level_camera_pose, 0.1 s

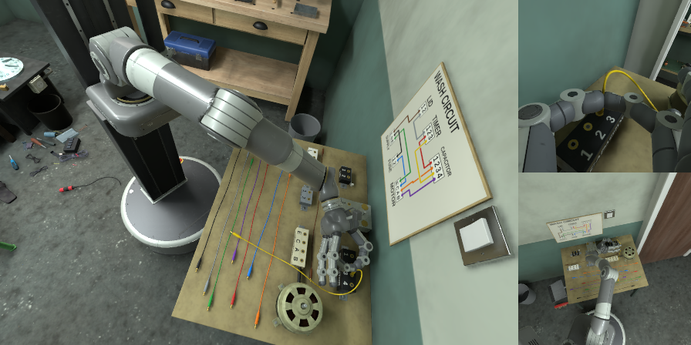R 348 679 129, 28 20 -94, -95 -7 -30, 0, tips 0 -11 160, 30 96 176, 0 6 162, -30 96 176. Base. Camera 760, 9 84 54, 99 -11 0
R587670282528520406405493470000t500500500i500500500m500500500r500500500 B500500500

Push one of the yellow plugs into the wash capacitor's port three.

R587670284528521406405493470003t500492498i500528482m500511497r500528482
